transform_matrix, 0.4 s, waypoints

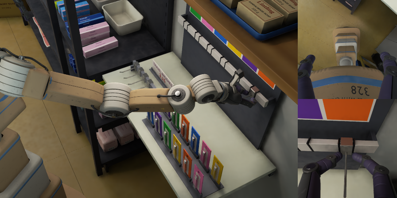R 440 -857 267, 69 -49 -53, -59 -81 0, 19, tips 0 -18 146, 0 17 146. L 283 -26 437, 0 0 -100, 0 -100 0, 126, tips 0 75 146, 0 -74 147. Base. Camera -442 -917 1124, 61 30 -73, 45 -89 1
right matrix: 0.431 -0.586 0.686 0.440 -0.314 -0.810 -0.495 -0.857 0.846 -0.003 -0.533 0.267; gripper: 0.019; thumb: 0.000 -0.018 0.146; index: 0.000 0.017 0.146
left matrix: 1.000 0.000 -0.002 0.283 0.000 -1.000 0.002 -0.026 -0.002 -0.002 -1.000 0.437; gripper: 0.126; thumb: 0.000 0.075 0.146; index: 0.000 -0.074 0.147
base: 0.000 0.000 0.000

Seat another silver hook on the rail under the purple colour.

right matrix: 0.430 -0.586 0.686 0.426 -0.314 -0.810 -0.495 -0.833 0.846 -0.002 -0.533 0.289; index: 0.000 0.018 0.147
left matrix: 1.000 -0.001 -0.001 0.284 -0.001 -1.000 0.001 -0.026 -0.001 -0.001 -1.000 0.437
base: 0.000 0.000 0.001
